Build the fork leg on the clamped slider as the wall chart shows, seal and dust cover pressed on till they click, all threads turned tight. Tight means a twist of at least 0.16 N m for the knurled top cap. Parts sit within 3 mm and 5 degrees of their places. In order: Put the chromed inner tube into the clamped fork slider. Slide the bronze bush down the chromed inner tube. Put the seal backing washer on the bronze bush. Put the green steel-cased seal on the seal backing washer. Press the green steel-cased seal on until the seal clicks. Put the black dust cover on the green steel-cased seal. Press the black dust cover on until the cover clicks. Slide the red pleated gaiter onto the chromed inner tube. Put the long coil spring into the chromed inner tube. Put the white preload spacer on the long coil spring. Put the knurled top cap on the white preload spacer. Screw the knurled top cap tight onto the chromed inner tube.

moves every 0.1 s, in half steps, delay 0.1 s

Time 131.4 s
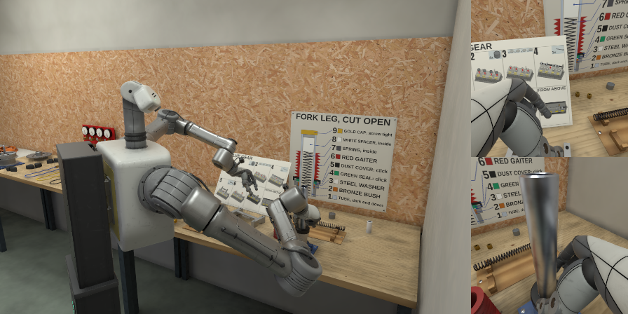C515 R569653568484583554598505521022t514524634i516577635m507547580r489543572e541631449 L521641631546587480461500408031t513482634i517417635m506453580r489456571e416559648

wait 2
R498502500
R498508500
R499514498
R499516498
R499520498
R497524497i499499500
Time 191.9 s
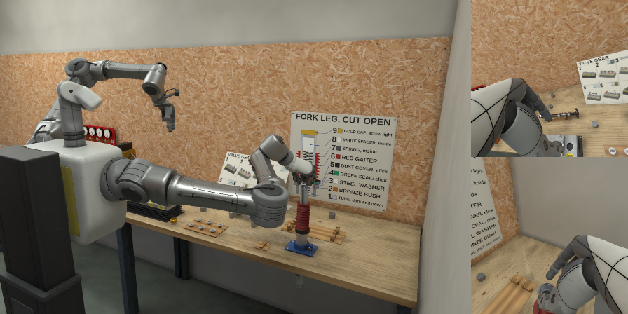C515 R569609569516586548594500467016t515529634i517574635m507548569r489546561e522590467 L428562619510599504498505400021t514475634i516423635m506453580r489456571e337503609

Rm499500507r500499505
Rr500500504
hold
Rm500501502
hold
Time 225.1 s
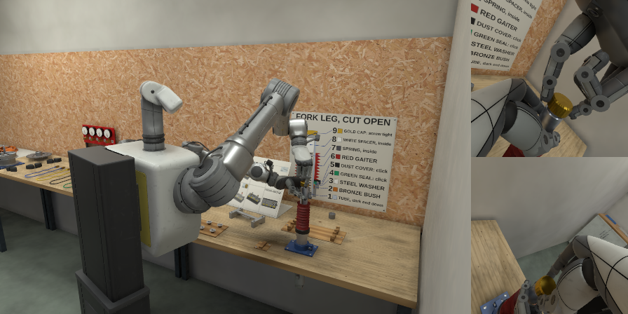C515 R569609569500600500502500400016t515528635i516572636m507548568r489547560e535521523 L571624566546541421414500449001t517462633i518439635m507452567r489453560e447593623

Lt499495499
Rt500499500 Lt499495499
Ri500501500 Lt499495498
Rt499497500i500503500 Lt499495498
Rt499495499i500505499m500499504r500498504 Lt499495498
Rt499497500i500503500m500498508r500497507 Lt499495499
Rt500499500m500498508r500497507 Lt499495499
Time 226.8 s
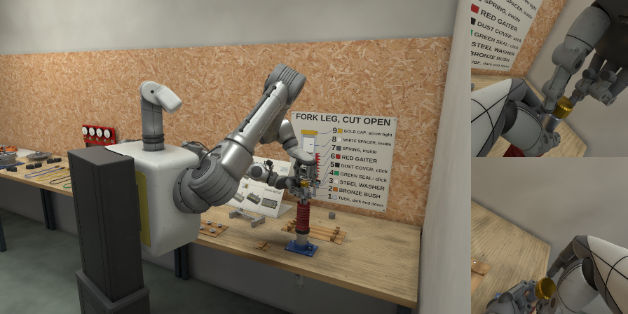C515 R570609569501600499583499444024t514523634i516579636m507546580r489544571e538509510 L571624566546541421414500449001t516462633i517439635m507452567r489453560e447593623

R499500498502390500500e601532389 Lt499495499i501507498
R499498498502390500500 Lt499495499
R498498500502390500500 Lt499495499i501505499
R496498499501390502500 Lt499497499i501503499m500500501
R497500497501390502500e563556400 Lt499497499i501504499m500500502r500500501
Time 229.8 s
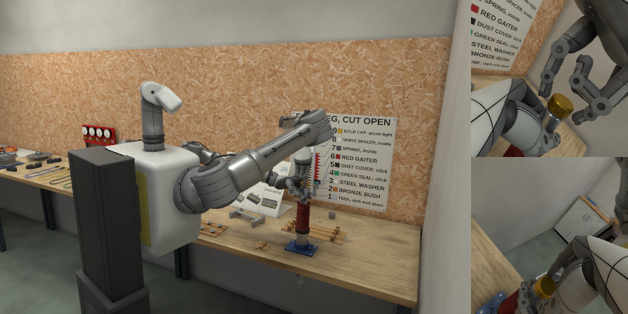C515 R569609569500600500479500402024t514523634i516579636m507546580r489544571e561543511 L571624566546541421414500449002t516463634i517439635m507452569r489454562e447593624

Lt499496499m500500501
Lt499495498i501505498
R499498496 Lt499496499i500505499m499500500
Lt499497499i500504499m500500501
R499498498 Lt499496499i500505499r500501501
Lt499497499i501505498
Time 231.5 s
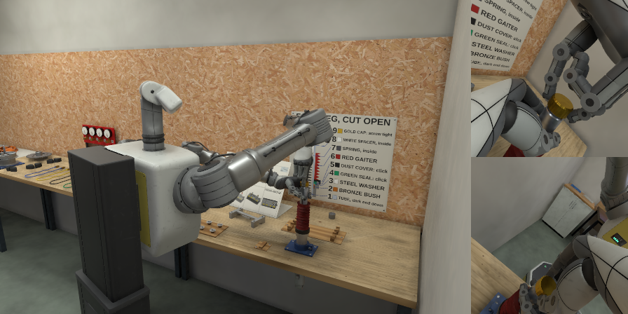C515 R569609569501600499453500412014t515529634i517572636m507547576r489544568e561543512 L571624566546541421414500449002t516463633i517439635m507451569r489454562e446593624

R498498500502612500500t501521494m500500497r500500497e524496461 Lt499494499
R499498498502610500500t501521494m500500497r500501497 Lt499494499
R496498499502610500500t501521494m500500497r500501497e551516416 Lt499494498
R498498500502610500500t502521494m500500497r500501497e563542394 Lt499494498
R500498500502612500500t502522493m500500497r500501497e552528389 Lt499495498
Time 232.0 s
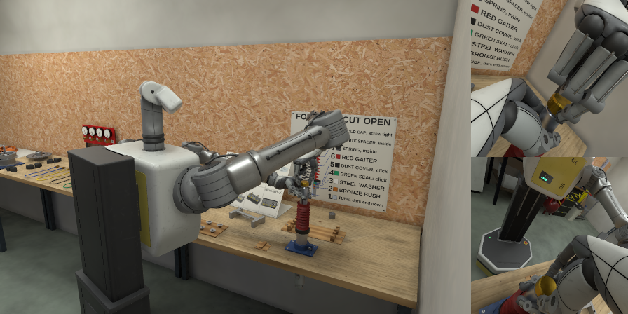C515 R569609569501600499400501492015t515528634i518571636m507547571r489545563e569542497 L571624566546541421414500449001t516462633i517439635m507451568r489453560e447593624

R498498500502610500500t502522493m500501498 Lt498495498
R496496501504610501500t502522493m500501498r500501499e511462404 Lt498495498
R498498501504610499500t502522493m500501499 Lt498495499
R498498500504606499500t502522493m500501499e477422441 Lt498495499
R498498500502592499500t503522493 Lt498495499
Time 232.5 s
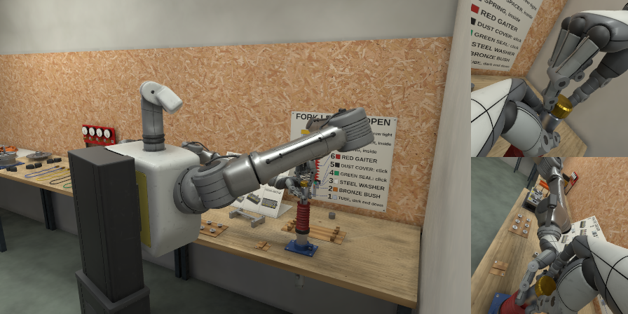C515 R569609570501600499440501580015t515528634i518571636m507548568r489546560e575538470 L571624566546541421414500449001t516463633i517439635m507451568r489453560e446593624

R497498503502580499500t503522493e442394511 Lt498495498
R497498503502566499500t503522494 Lt498495498i501508497
R498496500502544500500t503523494i502479493 Lt498495498
R498496500500528500500e451448540 Lt498495499
R500498500500522498500t504524493i502480493e455458541 Lt498495499i501507498
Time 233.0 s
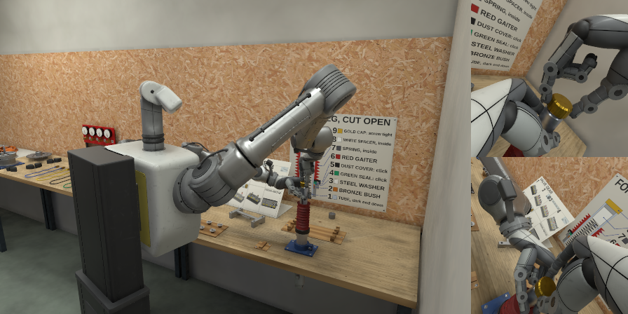C515 R569609570499600500495500600016t515527634i518570635m507549568r489546561e560512471 L571624566546541421414500449001t517463633i517440634m507451568r489453560e446594623

R502496500501522496500e471476526 Lt498495499i501506498
R496496499500520498500e501502502 Lt498495498
R494500499500520500500 Lt498495499i501508498
R497498497502522500500 Lt498495499
R499498498502522500500e537542476 Lt498495499i501507498
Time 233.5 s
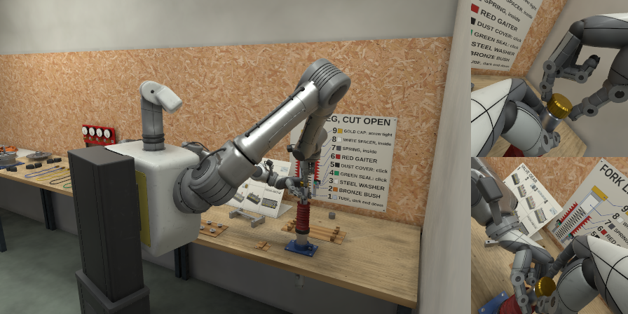C515 R569609570500600499514501599016t515527634i518570635m507549568r489546561e557508473 L571624566546541421414500449001t516463633i517439635m507451568r489453560e447593623

R498498500500520500500e528534486 Lt498496499i501506498
R498496501500524500500 Lt498497499i501505499r500500501
R498498501500554500500e534548496 Lt498496498i501505498
R498498500500588500500 Lt498495498i501507497
R500496498502606499500 Lt498494498
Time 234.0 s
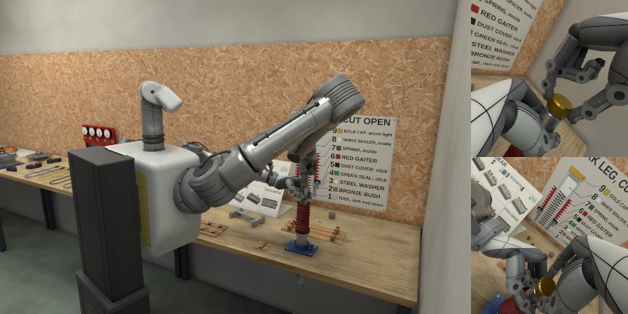C515 R570609570500600499547501588016t515527634i518570635m507549568r489546561e565518467 L571624566546541421414500449001t516463633i518439635m507451568r489453561e446593623

R496496501500610498500 Lt498495499r500500499
R496496501499610498500e456476605 Lt498495499
R496496499499610498500 Lt498495499
R496496499499610498500e444486610 Lt498495499
R496496499498610500500 Lt498495498
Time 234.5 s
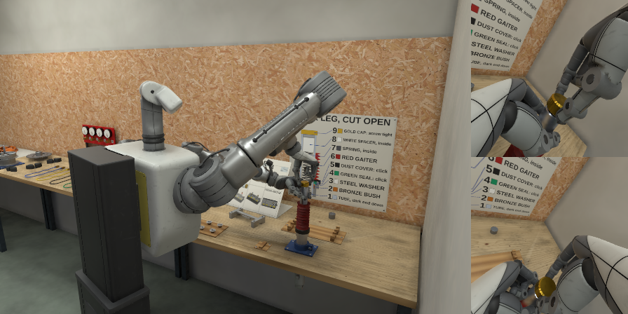C515 R570609569500600501600500507016t515527634i517570635m507549568r489546561e559516486 L571624566546541421414500449001t516462633i518440634m507451568r489453560e446593623

R496496499498610500500 Lt498495498
R497496497498610500500e455522592 Lt498495498
R497496497498610500500e452524589 Lt498495499
R496496499498610500500 Lt498495499
R496496499498610500500e466540574 Lt498495499
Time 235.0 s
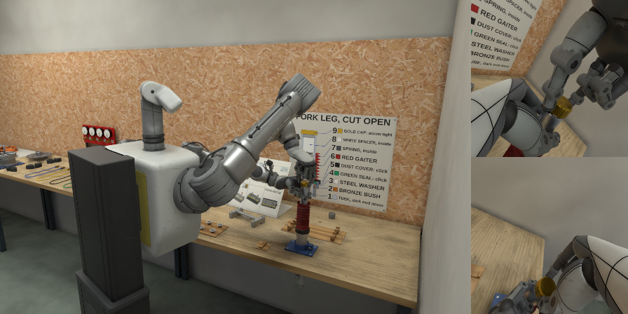C515 R570609569500600501560500420016t515527634i517570635m507549568r489546561e547517509 L571624566546541421414500449001t517462633i518440634m507451568r489453560e447593623

R497498497498606501500e427524587 Lt498495498
R496496499500570500500e427510571 Lt498495498
R495494503 Lt498495498
R498494500500504500500 Lt498495499
Lt498495499
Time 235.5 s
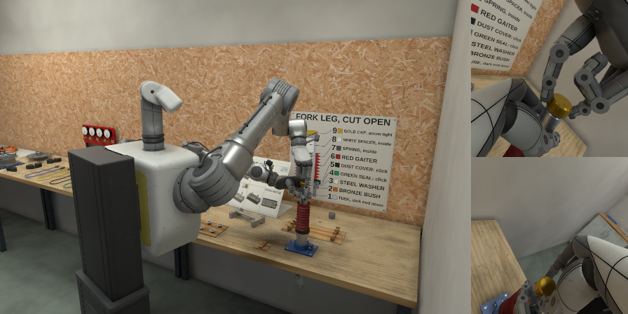C515 R569609569501600500503500400016t515528634i517571635m507549568r489546561e535521523 L571624566546541421414500449001t517462633i518440634m507451568r489453560e447593623

Rt504519495i502483495 Lt498495499
Rt501507499i500493499 Lt498495498
Rt500499500i500501500 Lt498495498
Lt498495498
Rt500499500 Lt498495499
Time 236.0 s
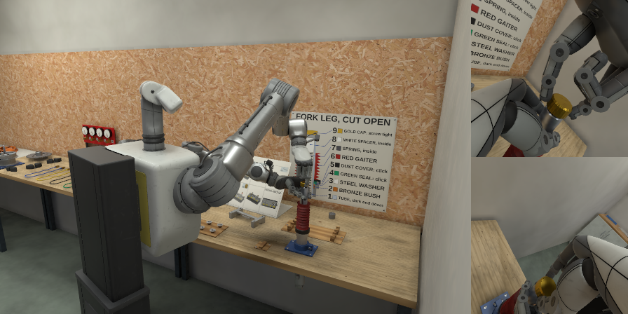C515 R569609569500600500503500400018t515527634i517573636m507549568r489546561e535521523 L571624566546541421414500449001t517462633i518440634m507451568r489453560e447593624

Rt500499500i500500499 Lt498495499i501506499
Rt499497500i500502500 Lt498495499
Rt499496500i500503500 Lt498495498
Rt500498500i501503500 Lt498495498
Ri500502500m500499504r500499503 Lt498495498
Rm500499506r500499506 Lt498495499
Ri499501500m500500506r500499506 Lt498495499
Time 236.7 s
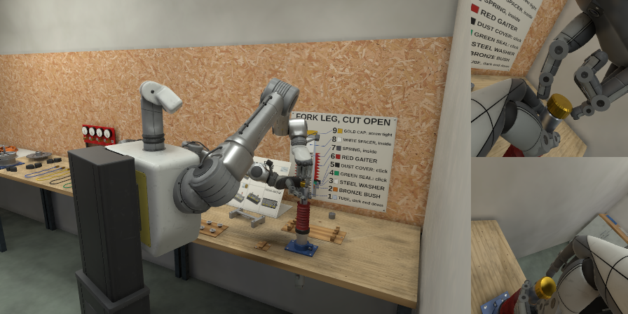C515 R569609569500600500503500400024t514523634i518577635m507548569r489546561e535521523 L571624566546541421414500449001t517462633i518439635m507451568r489453560e447593624

R499500498500496500500m499500507r500499506 Lt498495499
R499500498500460500500m499500506r500499505e511494488 Lt498495498
R499498498500418500500m500499505 Lt498495498
R499496498500396500500m500500502 Lt498494498
R499496498500390500500m500500501 Lt498494499
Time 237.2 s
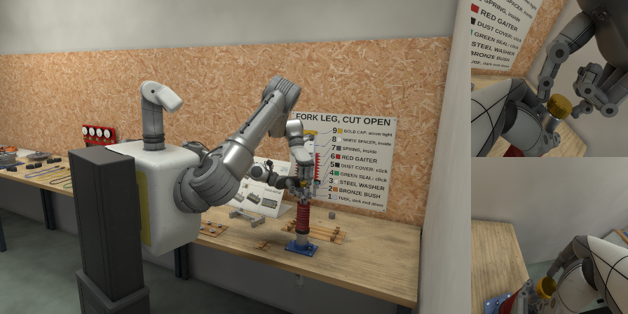C515 R570609569500600499531499405024t514523634i517578636m507547579r489544570e536517520 L571624566546541421414500449001t516463633i518439635m507451568r489453560e447592623

R498496500502390500500 Lt498495499
R498498500502390500500e555480419 Lt498495498
R499498498502390500500e588506402 Lt498495498
R499500498502390500500e605530392 Lt498495498i501508497
R498498500502390500500 Lt498495499
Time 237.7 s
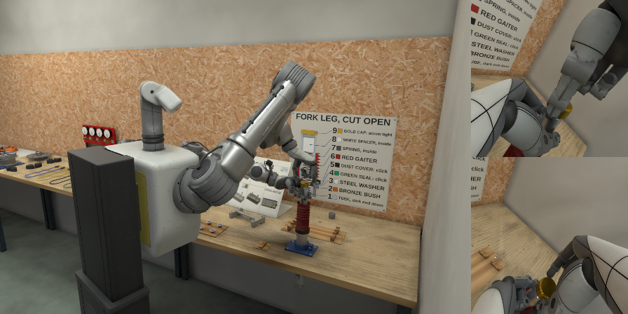C515 R570609569500600499597500475024t514523634i517578636m507547580r489544571e545509501 L571624566546541421414500449001t517462633i518439635m507451568r489453560e447593623

R498498500502390500500 Lt498496499i500506498
R496498499501390502500e578554389 Lt498496499i500504499
R497500497501390502500 Lt498496499i500503499r500501501
R499500498503390503500 Lt498496499i501505498m500501501
R499498498501392502500 Lt498496499i501504499
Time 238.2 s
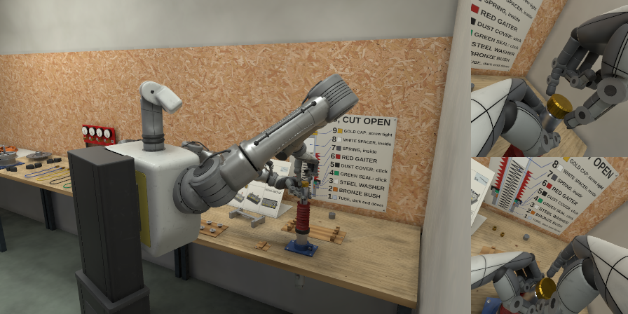C515 R569609570500600498573501569024t514523634i517578636m507547580r489544571e565519473 L571624566546541421414500449002t516463633i517439635m507451568r489453560e447593624

R498496500502408500500e500494475 Lt498497499r500500501
R498494501504428501500 Lt498497499m500500502
R498496501502438500500e503506505 Lt498497499r500500501
R500498502502440500500e535556492 Lt498496499
R498500500500432502500e557602487 Lt498496499i500506498
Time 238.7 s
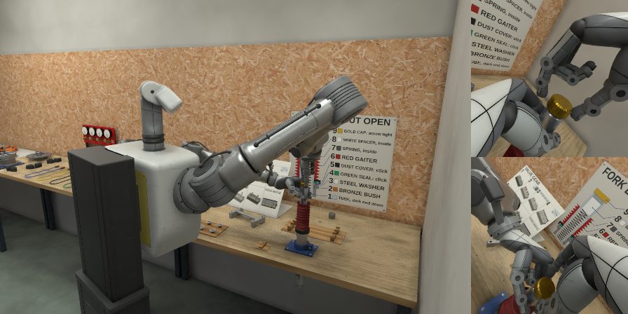C515 R569609570501600499503501600024t514523634i517578636m507547580r489544571e567520465 L571624566546541421414500449002t516463633i518439635m507452569r489454562e447593624

R497498495498424501500 Lt498495499
R495498495500416502500 Lt498497499i500505498
R492498498500402500500 Lt498496499i501504499
R494498501498392500500e513576583 Lt498496499
R494498501498390501500 Lt498496499
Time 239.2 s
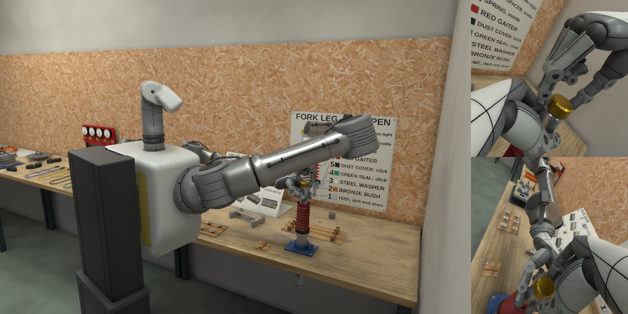C515 R570609570501600500436501577024t514523634i517578636m507547580r489544571e578543467 L571624566546541421414500449002t516463634i517439635m507452569r489454562e446592624

R494500499498390501500e486548616 Lt498496499
R497502497496390499500 Lt498496499
R497500497496388499500e462524622 Lt498496499
R497500497496390499500e454510614 Lt498496499
R497498497497390497500e451502601 Lt498496499
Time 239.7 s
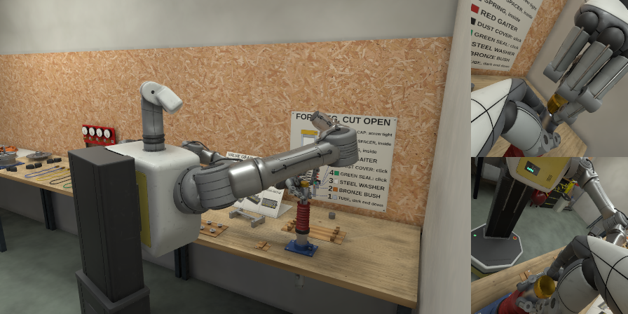C515 R569609569499600502401500486024t514523634i517578636m507547580r489544571e574554492 L571624566546541421414500449002t516464634i518439635m507452569r489454562e447592624

R497498497497390495500e448482588 Lt498496499
R499496498497390495500e441450574 Lt498496499
R500494498497390495500e445444557 Lt498496499
R499494496497410495500e463462534 Lt498496499
R499496496497452495500 Lt498496499
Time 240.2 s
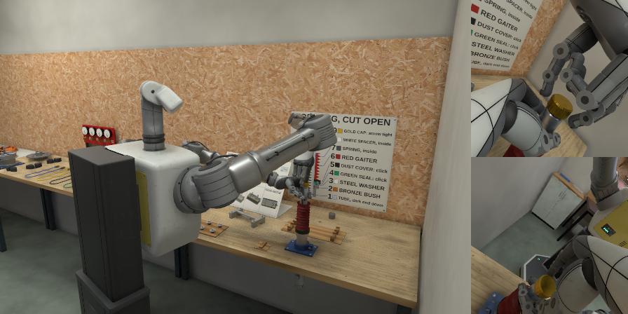C515 R569609570498600501458500409024t514523634i517578636m507547580r489544571e562545510 L571624566546541421414500449002t516463634i518439635m507452569r489454562e447592624

Lt499495498i501506498
Lt499494498i501507498m499500500r500500499
Lt498495498i500506498m500500499
Rt501503500i500497500 Lt499497499i500504499m500501500
R499500498t501505500i500495500 Lt498496499r500500501
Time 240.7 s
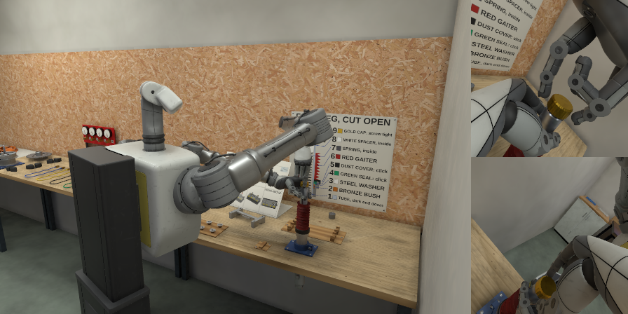C515 R569609569500600500478500402024t514523634i517578636m507547580r489544571e561543511 L571624566546541421414500449002t516463633i518439635m507451569r489454561e447592624

Ri500495500 Lt499495499i501505499m500500501
R498500500t501504500i500495500 Lt499494498i501506498r500499500
Rt500499500i500499500 Lt499493498i501507497m500500499
Rt500507499i500491498m500500499r500500499 Lt499495499i501506498r500500499
R497500497500520500500t501516496i502482495m500500497r500500497 Lt499494498i501506498r500500499
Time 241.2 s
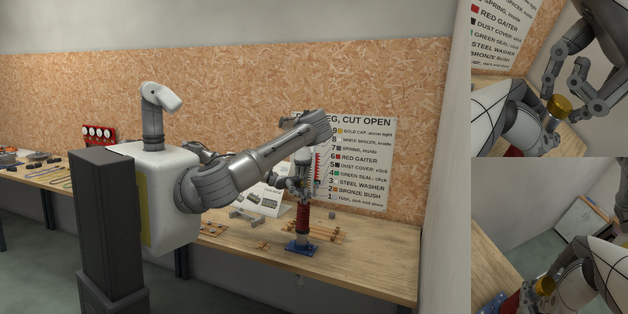C515 R569609569500600500478500402018t515527634i517575636m507547580r489544571e560543512 L571624566546541421414500449001t516463633i518440634m507451568r489453561e447592624

R497500497500562500500t502522493i503477492m500500496e501510504 Lt499494498
R496498499500594500500t502521494i503478493r500500497 Lt499494498
R498498500500608500500t502523493i503478493m500500497r500500497e515506479 Lt499494498
R498498500502610500500t502522493m500500497r500500497 Lt499494498
R496498499502608499500t502522493m500500497r500500497 Lt499497499i500503499
